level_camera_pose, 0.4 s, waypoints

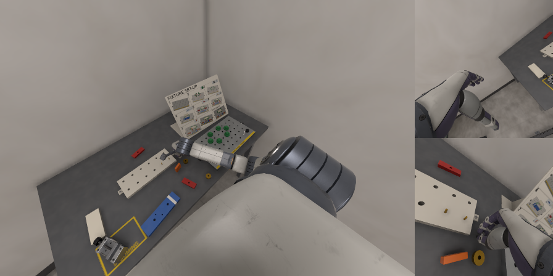R -165 691 445, 0 100 0, -52 0 86, 1, tips 16 39 125, 24 55 125, 7 54 126, -10 41 59, -21 40 54. L -561 237 -238, 0 100 0, 71 0 -71, 96, tips 15 12 123, 21 -106 124, 4 -106 125, -13 -107 122, -28 -104 102. Base. Head -45 50. Camera 722, 0 77 64, 100 0 0
R459673361500600500448500586001t500500500i500500500m500500500r500500500l500500500 L360559191500600500571500429096t500500500i500500500m500500500r500500500l500500500 B500500500 E500500

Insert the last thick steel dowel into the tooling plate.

R462655362500600499449500586000t500507498i499496499m500495498 E501500
